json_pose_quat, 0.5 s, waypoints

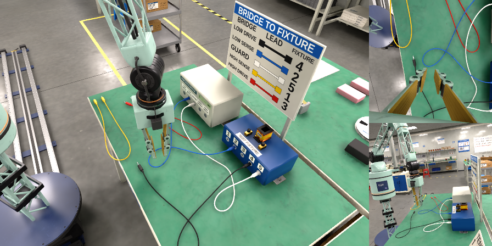R 703 271 108, 2 1 -100, 73 69 2, 28. Base. Camera 1057 -214 841, -32 63 -71, 89 46 1
{"arm": {"position": [0.703, 0.271, 0.108], "rotation": [0.009, 0.396, 0.918, 0.007], "gripper": 0.028}, "base": [0.000, 0.000, 0.000]}

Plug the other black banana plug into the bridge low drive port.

{"arm": {"position": [0.625, 0.238, 0.089], "rotation": [-0.001, 0.260, 0.966, 0.002], "gripper": 0.027}}
